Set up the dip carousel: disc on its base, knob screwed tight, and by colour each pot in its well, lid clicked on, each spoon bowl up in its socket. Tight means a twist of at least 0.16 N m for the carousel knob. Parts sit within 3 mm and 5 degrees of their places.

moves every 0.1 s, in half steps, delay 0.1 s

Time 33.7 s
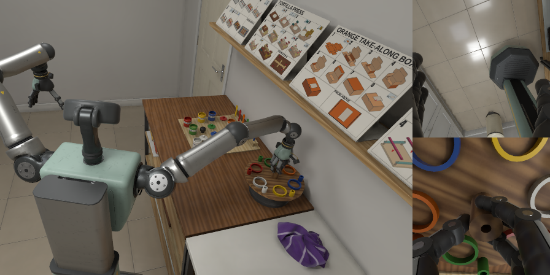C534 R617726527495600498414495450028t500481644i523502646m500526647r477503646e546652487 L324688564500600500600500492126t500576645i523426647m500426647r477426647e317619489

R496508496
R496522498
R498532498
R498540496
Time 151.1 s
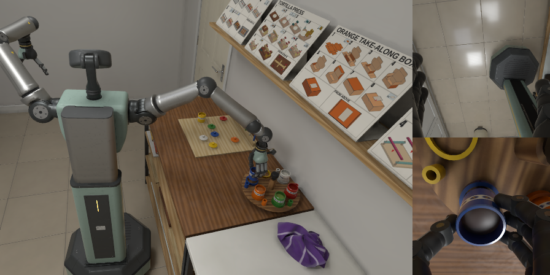C534 R591741535501600497540497409048t500466645i523523647m500532646r477521646e515640559 L266688648500600500599500516126t500576645i523426647m500426647r477426647e277619574

R496508496
R498506496
R498506496
R498508498
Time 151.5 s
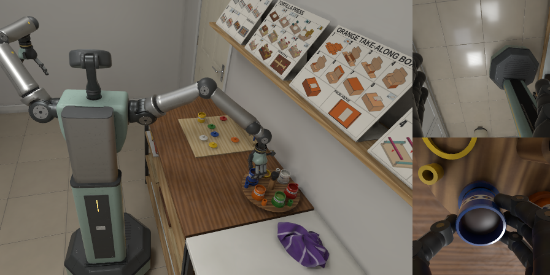C534 R591744534501600497540497409048t500466645i523523647m500532646r477521646e516641559 L266688648500600500599500516126t500576645i523426647m500426647r477426647e277619574

R498508498
R500508496
R500508496
R498508498
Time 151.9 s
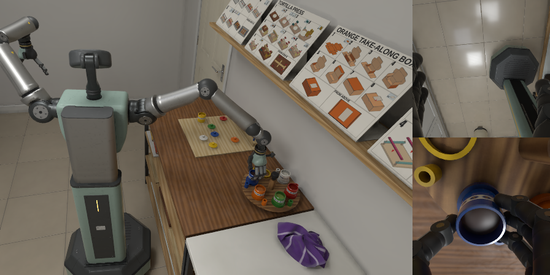C534 R591746534501600497540497409048t500466645i523523647m500532646r477521646e516642559 L266688648500600500599499516126t500576645i523426647m500426647r477426647e277619574

R498506498
hold
hold
Rt500508499i500495499m500496499r500496499
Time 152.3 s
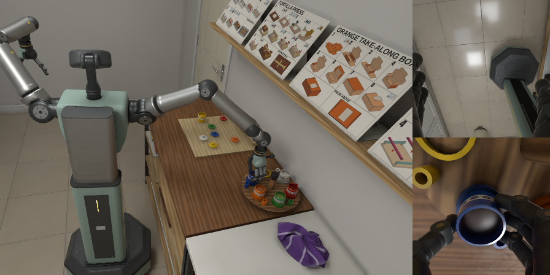C534 R591748534501600497540497409048t500466645i523523647m500532646r477521646e517643559 L266688648501600500599499516126t500576645i523426647m500426647r477426647e277619574

R498498498t500499500i500499500m500499500r500499500
Ri500501500m500501500r500501500
R498498498
R498494498t500500499i500501500m500501500r500501500
R498484498t500499500i500501500m500501500r500502500
R498462498t500495500i500505500m500505500r500506500
R496444500t500491500i500514499m500508500r500514500
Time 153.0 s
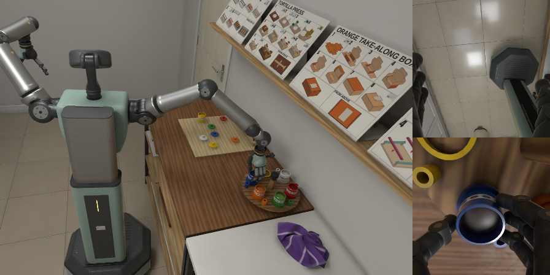C534 R591746534501600497541497409053t500463644i523526647m500534647r477524646e516642559 L266688648500600500599500516126t500576645i523426647m500426647r477426647e277619574

R491450513i500515499m500508500r500516500
R486468523t500496500i500510500m500505500r500511500
R490484517m500501500e488482497
R496494504t500501500i500501500m500499500r500502500e490490477
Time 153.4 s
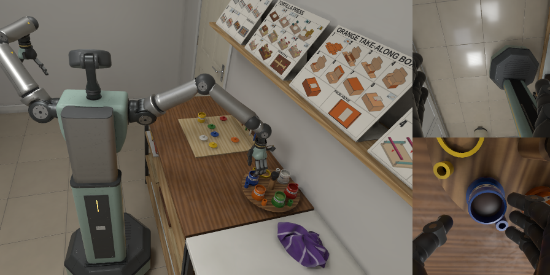C534 R589737537501600497540497409068t500456645i523539646m500542647r477538647e513636561 L266688648501600500599499516126t500576645i523426647m500426647r477426647e277619574

R500498498t500502500e493498469
Re495500470
Rm500499500e495502472
Re497504472
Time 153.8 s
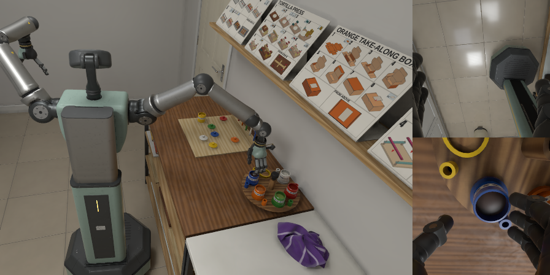C534 R589737538501600497540497409066t500457645i523540647m500541647r477540647e511635555 L266687648500600500599500516126t500576645i523426647m500426647r477426647e277619574

Re499508472
Re501510472
R500498496e502514474
Re504516474
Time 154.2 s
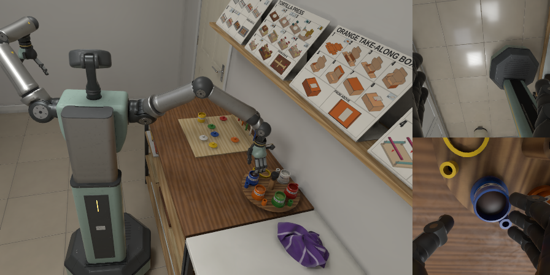C534 R589736538501600497541497409065t500458645i523540647m500541647r477540647e510636549 L266688648501600500599499516126t500576645i523426647m500426647r477426647e277619574

Re506520473
Re506522475
R486494523t500499500i500501500m500501500r500502500
R468490561e485484493
